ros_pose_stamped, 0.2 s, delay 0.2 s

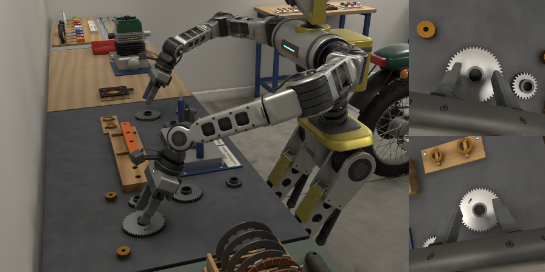R 510 -328 72, 50 1 -86, 1 -100 -1, 51. L 625 345 39, 50 1 -87, 2 -100 0, 51. Base. Camera 710 1248 648, -23 -88 -42, -97 26 -1
right_pose: {position: {x: 0.5104, y: -0.3280, z: 0.0724}, orientation: {x: -0.965, y: -0.006, z: -0.261, w: 0.005}}
right_gripper: {position: 0.0510}
left_pose: {position: {x: 0.6246, y: 0.3449, z: 0.0386}, orientation: {x: -0.966, y: -0.009, z: -0.257, w: 0.002}}
left_gripper: {position: 0.0508}
base: {forward: 0.0000, left: 0.0000, turn_left: 0.000}

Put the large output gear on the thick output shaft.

right_pose: {position: {x: 0.5100, y: -0.3282, z: 0.0727}, orientation: {x: -0.965, y: -0.006, z: -0.261, w: 0.005}}
left_pose: {position: {x: 0.6248, y: 0.3451, z: 0.0266}, orientation: {x: -0.966, y: -0.010, z: -0.258, w: 0.003}}
